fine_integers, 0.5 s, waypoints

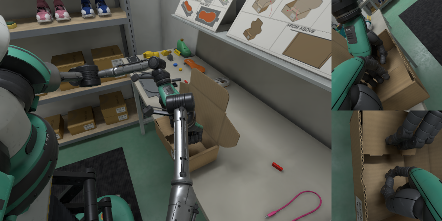R 492 -48 879, -12 -40 -91, 60 70 -39, 0, tips 33 78 95, 30 108 122, 5 40 64, -10 38 59, -22 38 54. L 493 101 904, -1 -14 -99, -6 99 -14, 59, tips 15 -10 124, 21 -84 125, 4 -85 125, -12 -85 121, -28 -86 109. Base. Camera 305 -367 1371, 27 72 -64, 93 -38 -4
49180,-4775,87930,10077,28724,-6707,0,3297,7800,9464,2965,10818,12169,522,4026,6410,-1008,3781,5906,-2223,3751,5442,49252,10142,90367,910,-31212,2263,5921,1499,-1011,12405,2070,-8383,12495,414,-8480,12497,-1200,-8475,12124,-2760,-8586,10924,0,0,0

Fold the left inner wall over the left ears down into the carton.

49081,-4823,87359,9979,28742,-7125,0,3298,7785,9477,3057,11236,12042,517,3968,6428,-1013,3788,5899,-2279,3745,5513,49378,10517,89409,931,-31211,-1648,4405,1499,-2011,12420,2071,-7681,12512,405,-7988,12492,-1277,-7617,12127,-2765,-7806,10934,0,-3,-2
